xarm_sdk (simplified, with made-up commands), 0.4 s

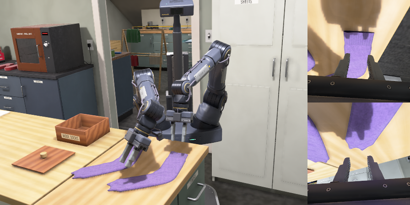R 720 -236 89, 34 -50 -79, 83 56 0, 36. L 526 -29 87, 32 -11 -94, 33 94 0, 36. Base. Camera 1780 -55 671, -95 -5 -31, -4 100 -6
right.set_servo_cartesian([720.5, -235.9, 88.7, -179.7, 37.4, 124.5])
right.set_gripper_position(278)
left.set_servo_cartesian([525.9, -28.7, 87.3, -180.0, 19.7, 160.6])
left.set_gripper_position(281)
base.move(0.0, 0.0, 0.0)

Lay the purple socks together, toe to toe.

right.set_servo_cartesian([723.6, -237.0, 86.7, -180.1, 37.9, 123.9])
left.set_servo_cartesian([525.4, -32.6, 85.5, -180.0, 20.0, 159.9])
